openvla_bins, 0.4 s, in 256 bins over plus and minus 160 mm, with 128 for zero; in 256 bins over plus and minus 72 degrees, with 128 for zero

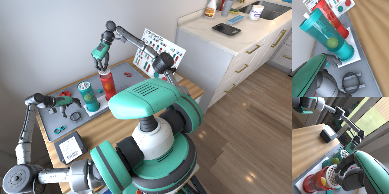R -237 -165 838, -5 64 76, -61 59 -53, 4, tips 15 37 124, 24 55 125, 6 57 124, -10 43 57, -22 41 52. L -438 83 884, 2 65 76, -61 61 -51, 80, tips 15 1 124, 24 -94 125, 6 -94 125, -10 -40 66, -21 -39 60. Base. Camera 786, -2 -66 -75

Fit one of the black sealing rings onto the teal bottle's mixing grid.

128 129 127 128 128 128 0 128 129 128 128 127 128 128 127 128 128 128 127 127 129 127 128 136 137 128 130 131 211 128 128 128 128 128 128 128 128 128 128 128 128 128 128 128 128 128 128
